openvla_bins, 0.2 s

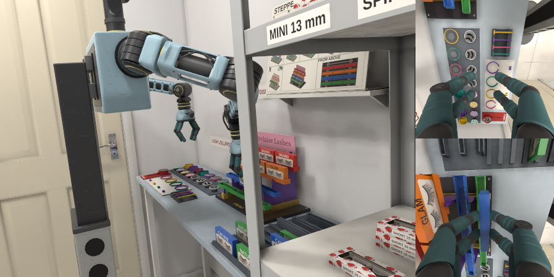R 137 125 1148, 20 96 19, -90 25 -37, 11, tips 18 -14 130, 19 13 131, -19 13 131, -19 -14 131. L -92 -2 1514, 10 98 15, -91 15 -40, 32, tips 19 24 131, 19 -24 132, -19 -25 132, -19 24 131. Base. Camera 451, -9 -99 -14

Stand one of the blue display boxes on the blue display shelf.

115 120 161 130 127 121 0 128 128 128 128 128 128 128 128 128 128 128 128 128 128 128 128 128 128 72 128 128 128 128 128 128 128 128 128 128 128 128 128 128 128
